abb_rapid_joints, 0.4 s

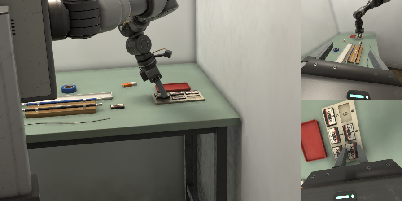R joints 91 52 -120 76 -74 -13 34, 506 -595 35, -5 -41 -91, -99 13 -1, 32. L joints 31 30 -24 112 -53 9 -147, 502 52 227, 18 -98 -7, -93 -15 -34, 110. Torso joints 784. Camera -1234 -122 631, 92 -22 -33, -25 -97 -4
T_ROB_R: MoveAbsJ [90.6,52.0,-119.9,75.8,-74.4,-13.3,33.7], vmax, fine, tool0;
T_ROB_R: g_MoveTo 31.7;
T_ROB_L: MoveAbsJ [30.7,30.0,-24.3,111.8,-53.5,8.7,-147.0], vmax, fine, tool0;
T_ROB_L: g_MoveTo 110.0;
Set_torso [783.7];

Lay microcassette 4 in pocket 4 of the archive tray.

T_ROB_R: MoveAbsJ [89.8,51.9,-119.8,75.7,-73.8,-13.6,33.9], vmax, fine, tool0;
T_ROB_R: g_MoveTo 22.1;
